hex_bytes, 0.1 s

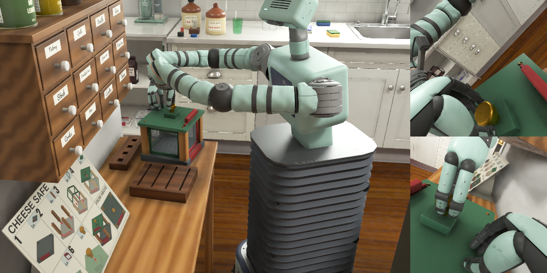R -185 662 1564, 29 94 -17, -48 -1 -87, 14, tips 12 26 105, 18 52 105, 3 53 105. L -137 630 1500, 0 100 0, -9 0 -100, 30, tips 12 -20 104, 18 -64 105, 3 -60 105. Base. Camera 1583, 0 45 89, 100 0 0

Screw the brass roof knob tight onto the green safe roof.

800800800800800800CDA8008008008008008008008008008008008007F280A5769708008008008007F28008007F4800800800800
